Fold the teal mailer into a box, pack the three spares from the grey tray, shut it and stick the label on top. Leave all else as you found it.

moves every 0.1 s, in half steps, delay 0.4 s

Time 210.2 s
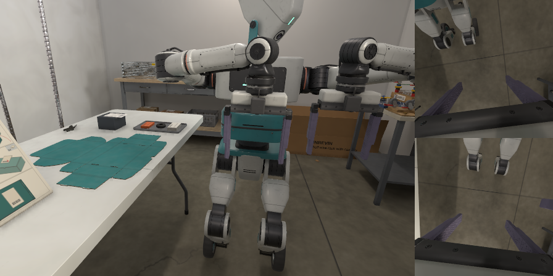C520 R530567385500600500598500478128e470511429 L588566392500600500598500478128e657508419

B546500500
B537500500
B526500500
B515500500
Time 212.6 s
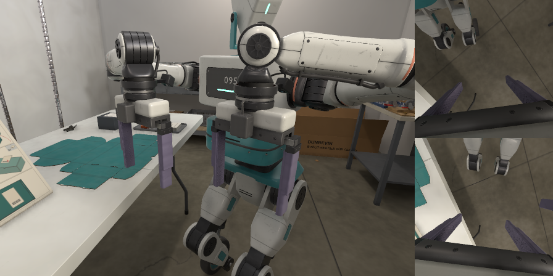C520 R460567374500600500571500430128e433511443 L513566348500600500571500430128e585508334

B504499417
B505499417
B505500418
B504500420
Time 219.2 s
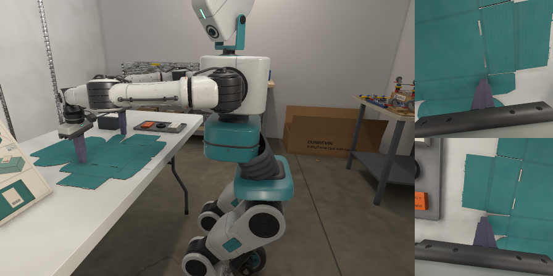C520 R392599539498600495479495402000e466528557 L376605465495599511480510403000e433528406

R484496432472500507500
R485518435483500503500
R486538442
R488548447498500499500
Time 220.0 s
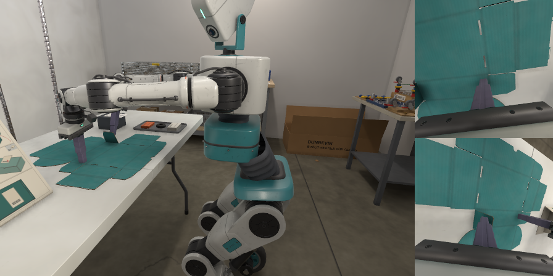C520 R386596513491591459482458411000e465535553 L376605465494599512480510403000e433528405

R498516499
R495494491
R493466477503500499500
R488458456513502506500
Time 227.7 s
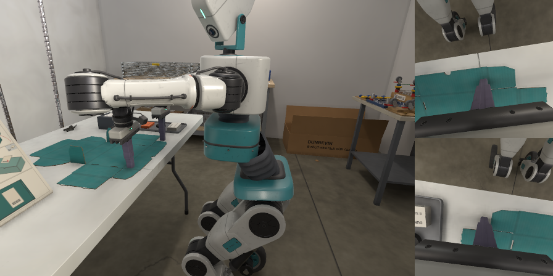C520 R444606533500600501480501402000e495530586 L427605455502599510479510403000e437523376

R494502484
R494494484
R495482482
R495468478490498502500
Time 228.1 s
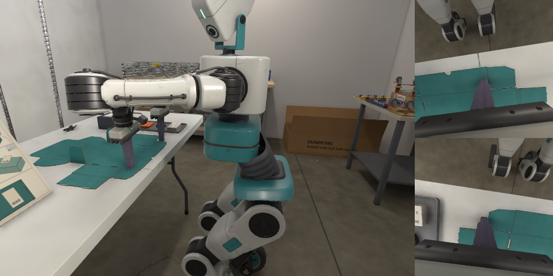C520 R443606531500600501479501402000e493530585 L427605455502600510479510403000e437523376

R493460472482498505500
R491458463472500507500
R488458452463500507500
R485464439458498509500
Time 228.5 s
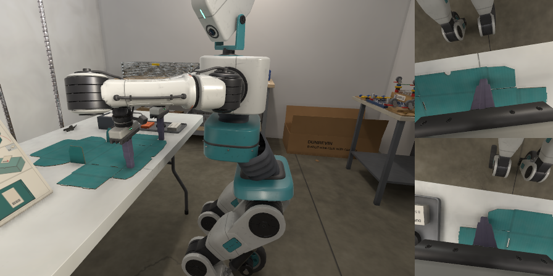C520 R443603530500600501479501402000e492529585 L427605455502600509479509403000e437523376

R483476430458498509500e520508510
R484486432466500506500e507508503
R484494432471500506500
R485516435482500505500
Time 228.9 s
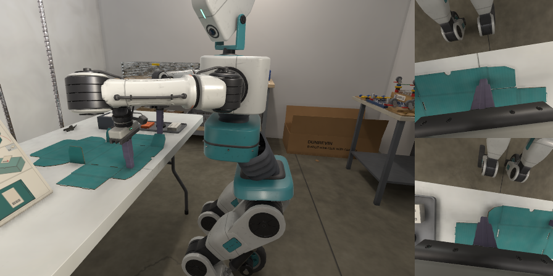C520 R441593522495598478480478404000e498528588 L427605454501600509479509403000e437522376

R488538443493500501500
R489548448
R490548457
R493542472
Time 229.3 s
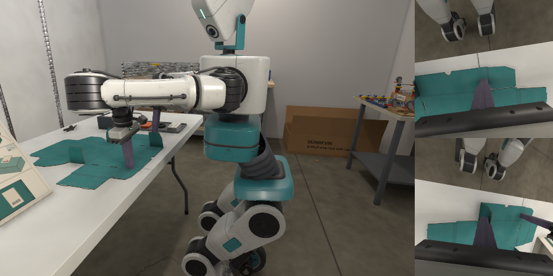C520 R438593507491591459482458411000e497531587 L427605454501600509479509403000e437522376

R496536489
R498522499
R498516499
R495494491
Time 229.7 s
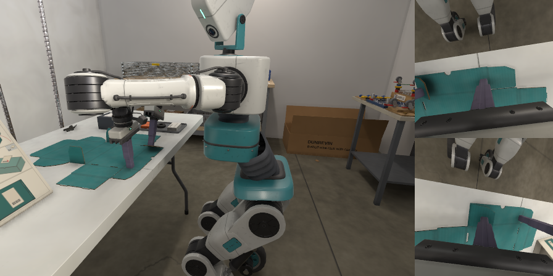C520 R436602498492591459482458411000e491536583 L427605454502600509479509403000e437522376

R493466477503500499500
R489458455512500497500
R489474446527500495500e419462434
R490510455529500494500 L501500503
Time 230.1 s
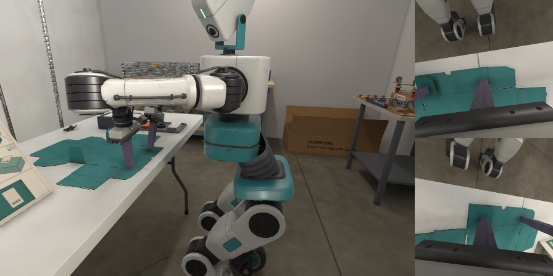C520 R436603498492591459481458411000e490536582 L427605454501600509479509403000e437522376

R493540474525500494500 L500476500
R495550491514500498500 L495470473500500500500
R499544497 L487484436495500502500e519484456
R500528500 L483498416492500503500e524486450
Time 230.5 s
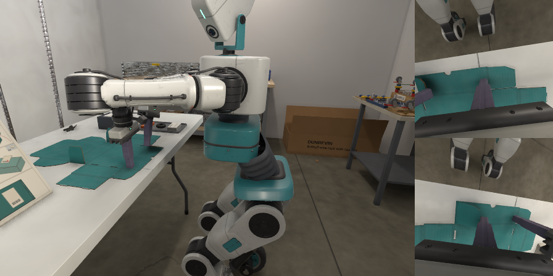C520 R434598488495596474481473406000e476531570 L427605454502600509480510403000e437522376

L482502413490500502500
L479506414491500500500
L481512420491500500500
L489524450493500501500
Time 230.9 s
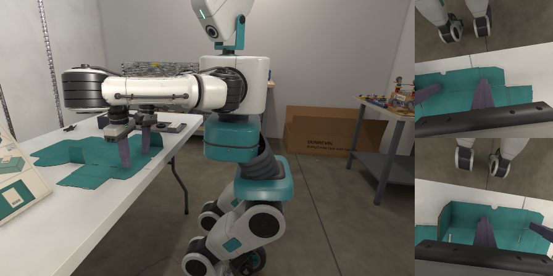C520 R433605486495598480480479404000e472532566 L425601443501600506479506402000e441519367

L497532488
L500524509
L500510513
L502506519
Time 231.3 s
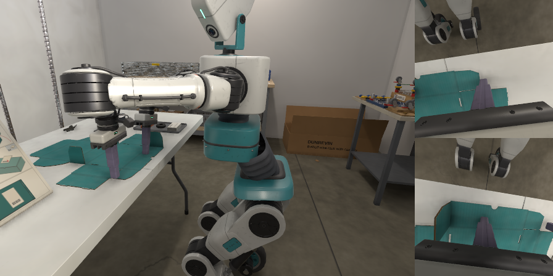C520 R433605486495598480480479404000e472532566 L421604427500600501479501402000e446520358

L502504523
L503504521
L503502517
L502494519
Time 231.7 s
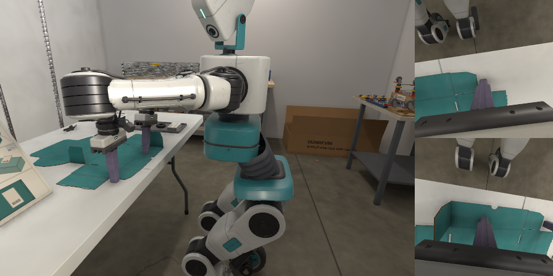C520 R433605486495598480480480404000e472532566 L422606429500600499479499402000e444521360

R501518498 L504482520
L504468524512500499500
L506460529520500496500
L506458538528500493500
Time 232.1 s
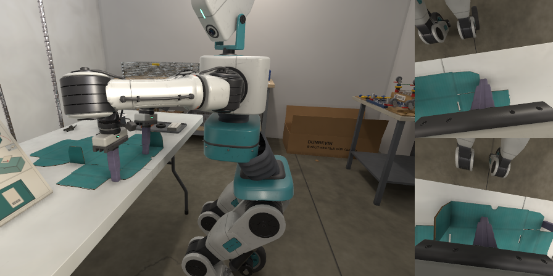C520 R433605487495598480480480404000e472532566 L422606430500600498480498402000e443521362

L509460551537502493500e521498470
L512466563541502493500e520504472
L513476573542502491500e514516480
L512488568535500492500e508516488
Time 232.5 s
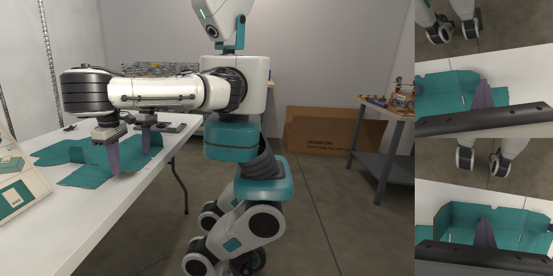C520 R433605487495598481480480404000e472532566 L422598433502600507480507402000e446519358

R502518496 L512496568529498494500
L512516566518500495500
L510536558
L509546551
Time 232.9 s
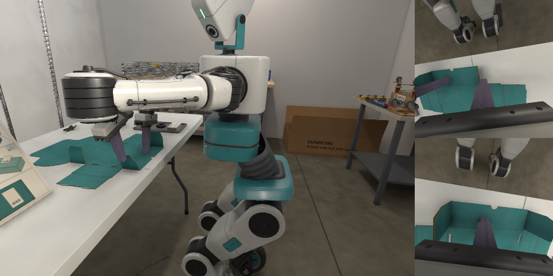C520 R433605487495598481480480404000e472532566 L425592446507594534481535408000e449521354

L508548544
L504542529
L499534511
L499522502502500501500
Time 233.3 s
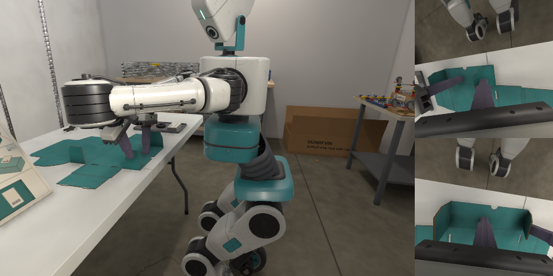C520 R433605487495598481480480404000e472533566 L428598459509591541481542411000e444525361

hold
L501496507
L503472517
L505448527500500500500
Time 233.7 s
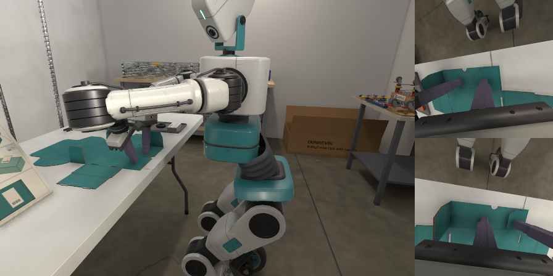C520 R433605487495598481480480404000e472533566 L429603463508591542481542411000e442528364

R502516496 L504438524496500500500
R502484496 L499444506483500503500
R501442498 L494456486471500506500e483442545
R503414521493500501500 L495472482475500506500
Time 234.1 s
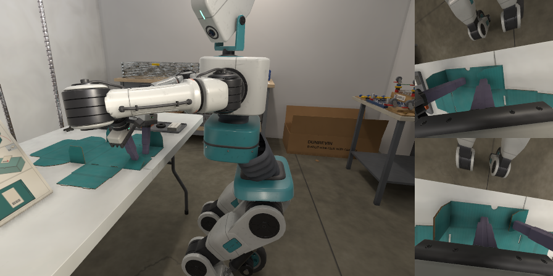C520 R433605487495598481480480404000e472533566 L429597466508591541481542411000e441525366

R511420550490500502500
R510454545491500500500
R503484517496500500500
hold
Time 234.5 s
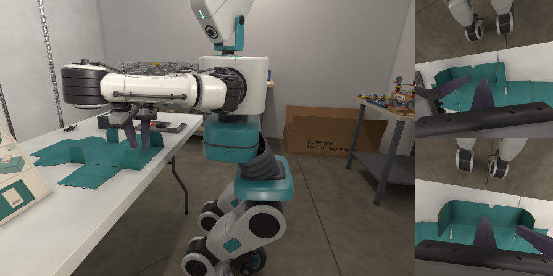C520 R434594488495598478480478404000e474528568 L429587465505596526480527406000e438515373

L500500500
hold
hold
R487502500495532491540 L544514492493500501500
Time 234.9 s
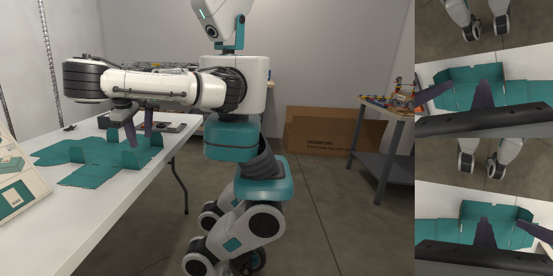C520 R435588494495597474480474405000e479526574 L429587465505597526480526406000e438515374

R471504499493566481540 L585528481486500502500
R467506500491578478540 L592532467482500505500
R465506499491578478540 L574532453482500505500
R460508496491578478540 L528530433486500502500
R455510492489578477540e487502485 L486526420488500501500e522504451
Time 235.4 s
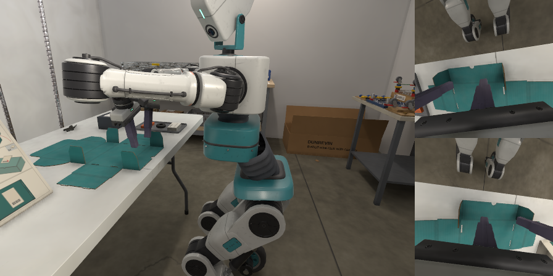C520 R433589494495596473464473411000e478526573 L435589464505597522480523405000e438515375

R449512486489576477540 L479518443494500499500e518500462
R443512486489576477526 L492506480
R442520483488576474500 L498500499498500499500
R445532480489570477500
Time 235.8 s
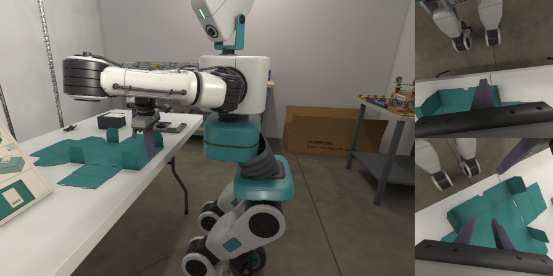C520 R425590493495595470416479449064e476528571 L446596452501599511480511403000e440515369

R464552483494546486500 L500500500
R483566489498520495500 L497500501
R495564496 L485500504
R498552499499500502500 L471498506
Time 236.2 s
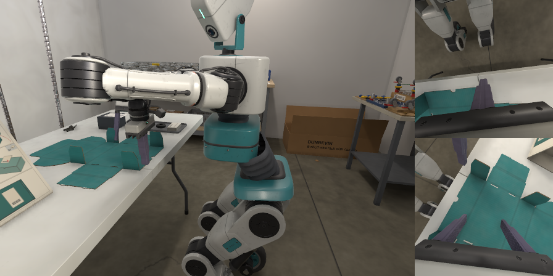C520 R412594490494593464400496505100e471531564 L444597447502600509480509402000e441515368

R504540502 L466494506501500498500
L466492506500500496500
R504540502 L468486507498500495500
L464478509500500496500
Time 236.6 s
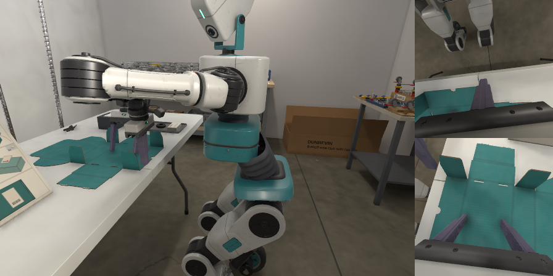C520 R408604488492593463402500520099e470536561 L442597447502600508480509402000e440515368

L457472510500500496500
L448472511498500495500
L440478513498500495500
L431486513498500495500
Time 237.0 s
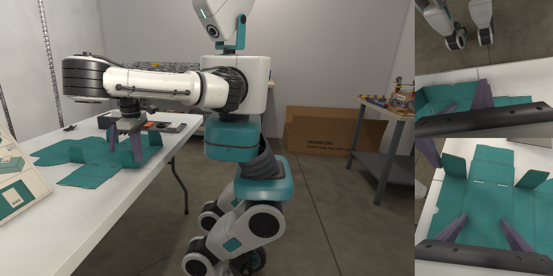C520 R408604488492592463402500521100e470536561 L437594448505600508480509402000e440514370

L429500514499500493500
L429514513499500493500
L434530512499500493500e485512544
L442534510499500493500
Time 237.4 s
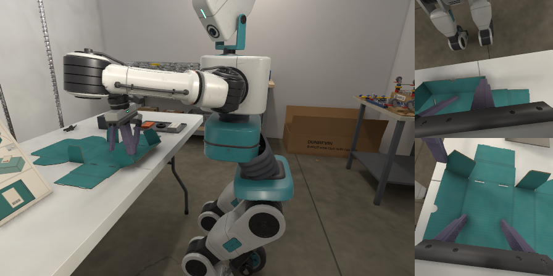C520 R408604488491592463402500522100e470536561 L428587451512599506480508402000e438513375

L456514508498502495500
L468484507
L469458509
L469454505499494502500
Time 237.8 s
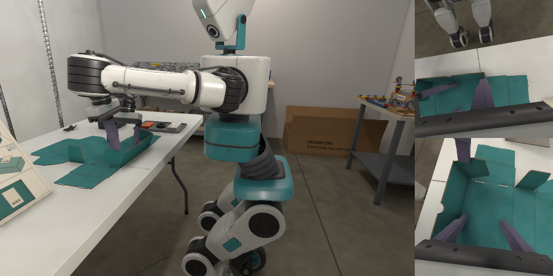C520 R408604488492592462402500522100e470536562 L414587454517598506480509402000e435514384

L476476482495470506500
L481500453492446512500
L482510440491436514500
L482512440489432513500
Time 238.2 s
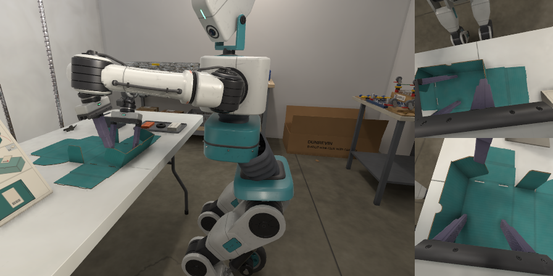C520 R408604488492592462402500522100e470536562 L407582456519598505480509402000e434512390

L481514442490432511500
L481518438491432509500e518488458
L480524435492432507500
L481530433496430505500
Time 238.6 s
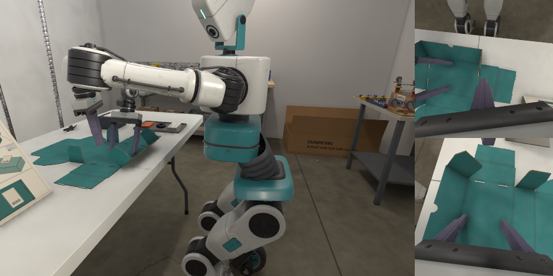C520 R408604488492592463402500522100e470536562 L403581446508600505519503402000e437509378

L482538431497430501500
L483542430498430499500
L484546432500434500500
L484550437500440500500
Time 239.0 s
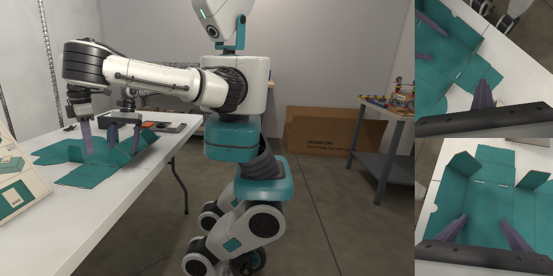C520 R408604488492592462402500522100e470536562 L399585432500600501565500424000e441509368

L489556459500460500500
L494560484500482500500e499516497
L495540496
hold
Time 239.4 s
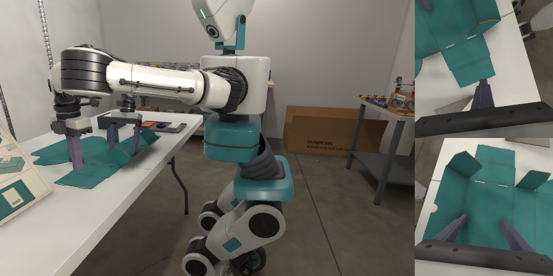C520 R408604488492592463402500522100e470536562 L396593417499600500594501466000e445513360

hold
hold
hold
hold
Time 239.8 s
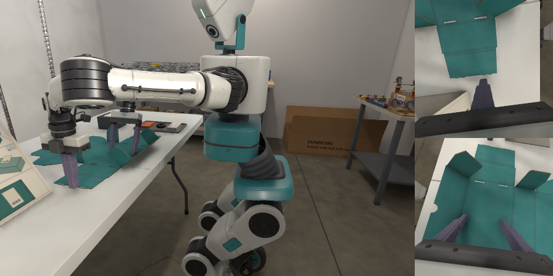C520 R408604488492592462402500522100e470536562 L395603413499600500598501480000e445515360

L496504500
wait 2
L497504501
hold
L495504502
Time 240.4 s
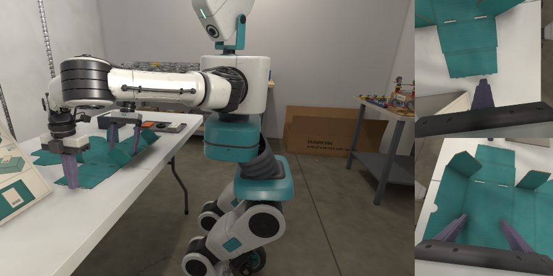C520 R408604488492592463402500522100e470536562 L395603413499600500598501479000e445515360

L485504504501502498500
L475506506501506498500
L480518506
L491530505
L498524508
L501510512
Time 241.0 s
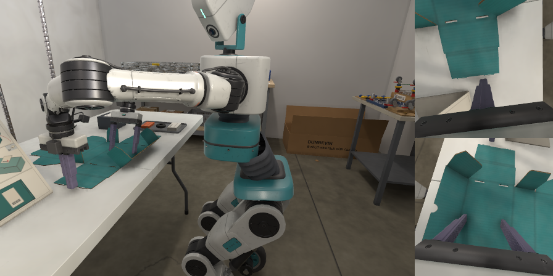C520 R408604488492592463402500522100e470536562 L392603414500600501597500477000e443516362

L502510519500500500500
L504508524
L505508522
L504508520
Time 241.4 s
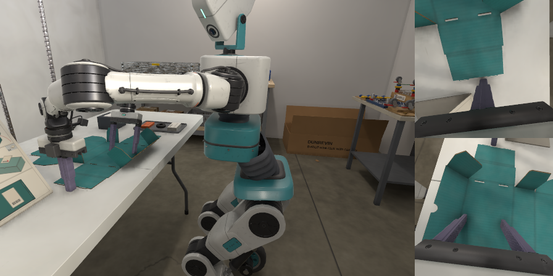C520 R408604488492592463402500522100e470536562 L392606414500600500597500477000e442517364

L504506520508500497500
L504502520516500494500
L504496520525502494500
L504490520532502493500
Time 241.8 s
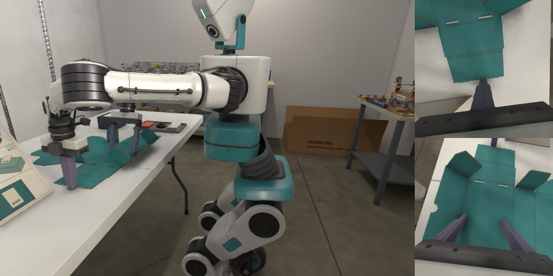C520 R408604488492592463402500522100e470536562 L392606416499600498597501477000e442517365

L505484522536502491500
L503482521536500491500
L502488519525500494500
hold
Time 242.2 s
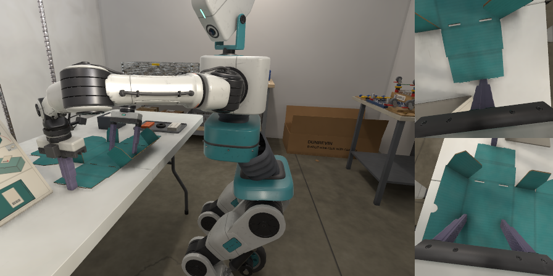C520 R408604488492592463402500522100e470536562 L392605416502599512597500477000e444519360

hold
hold
L504488524529502492500
L507472537553502488500
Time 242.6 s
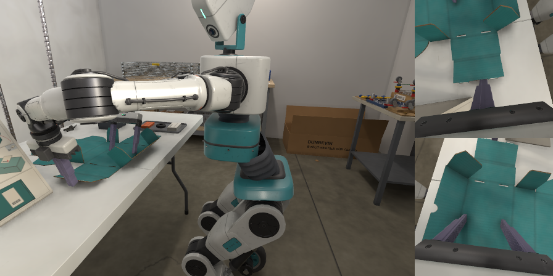C520 R408604488492592463402500522100e470536562 L392602417506596527597500477000e447521356

L509464546550500489500
L509464551537502493500
L509464555523520507500
L511468552515538525500e496492505
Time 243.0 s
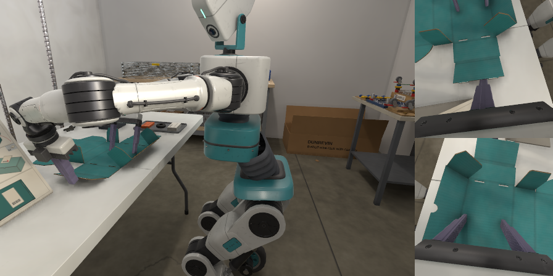C520 R408604488492592463402500522100e470536562 L393599420510589544597500477000e449525353

L509474546509552537500
L505482540506562543500
L503488535507566546500
L504492533507566546500
